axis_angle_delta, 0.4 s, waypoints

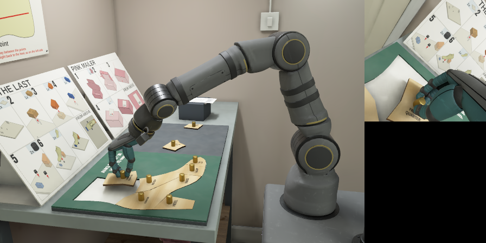R 523 146 869, 0 0 -100, 99 -11 0, 7, tips 12 29 104, 20 49 106, 5 47 105. Base. Camera 179 843 1244, 25 -92 -31, -97 -25 -3

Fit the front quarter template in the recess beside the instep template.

position: -0.1 -0.1 -0.6; rotation: -0.31 0.77 0.55 0.3; gripper: 0.0; thumb: 0.1 0.8 -0.2; index: -0.1 -0.5 -0.1; middle: 0.0 -0.1 0.0
base: 0.0 0.0 0.0
